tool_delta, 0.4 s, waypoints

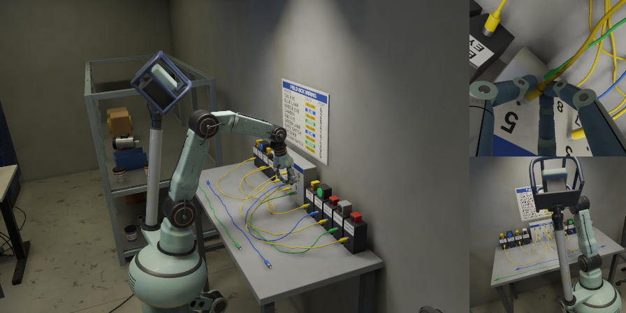R 195 798 1667, 20 98 7, -55 5 83, 5, tips 0 -22 145, 3 0 146, -7 2 147. Base. Camera 937, -3 37 93, 100 7 0

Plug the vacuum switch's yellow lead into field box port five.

R492498502500500500517t500520490i474486476m531484474 B500500500
